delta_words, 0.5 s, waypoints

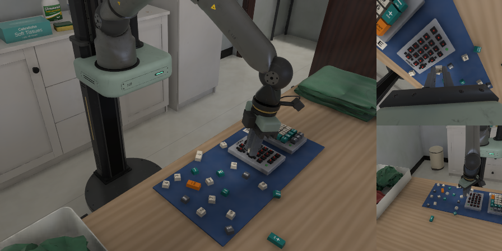R 186 525 649, -11 99 -3, 24 0 -97, 16. Base. Camera 596, 1 57 82, 100 -2 0

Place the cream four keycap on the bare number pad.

R right 41 down 9 away 67 tipnear 1 ccw 31 tipleft 1 close 9 B500500500
